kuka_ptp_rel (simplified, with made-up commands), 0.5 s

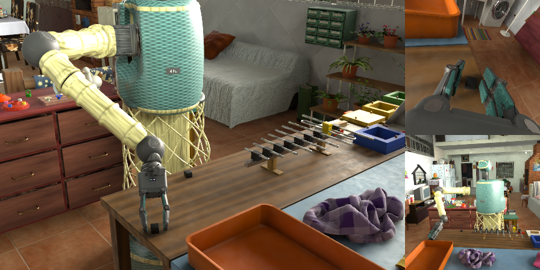R joints 101 34 49 93 31 48 105, 964 -224 31, 78 -10 -61, -13 -99 0, 43. Torso joints 635. Base. Camera 2006 -384 706, -89 25 -37, 27 96 0

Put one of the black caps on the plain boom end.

PTP_REL {A1 -0.19, A2 -0.06, A3 0.06, A4 -0.05, A5 -0.38, A6 0.16, A7 0.28}
GRIP(33.2)
